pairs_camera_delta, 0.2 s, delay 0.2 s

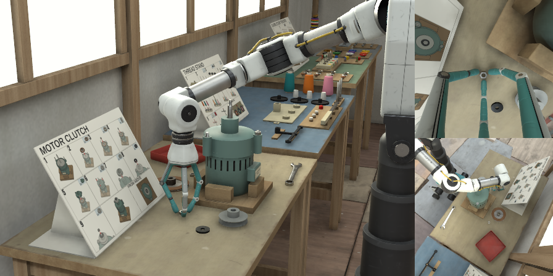R -69 204 1658, -1 96 29, 93 12 -35, 25, tips 0 -20 200, 16 10 199, -16 9 199. Base. Camera 696, 1 -96 -29

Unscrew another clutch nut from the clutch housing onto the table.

position x=+1 y=-55 z=-17 rotation rx=-0.1 ry=+0.6 rz=-0.3 grip=-1 thumb thumb_x=+0 thumb_y=+0 thumb_z=+0 index index_x=+0 index_y=+0 index_z=+0 middle middle_x=+1 middle_y=-1 middle_z=+0 | base forward=+0 left=+0 turn_left=+0.0
